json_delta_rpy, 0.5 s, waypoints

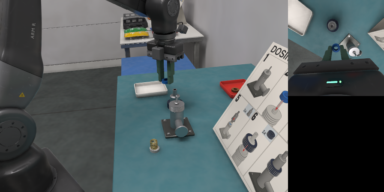R 544 -36 138, 0 0 -100, 13 -99 0, 27. Camera 16 -578 461, 56 70 -45, 76 -65 -7

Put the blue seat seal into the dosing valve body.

{"arm": {"position": {"x": -38.3, "y": -82.5, "z": 8.6}, "rotation": {"roll": -0.3, "pitch": 0.1, "yaw": 0.0}, "grip": 0.23}}
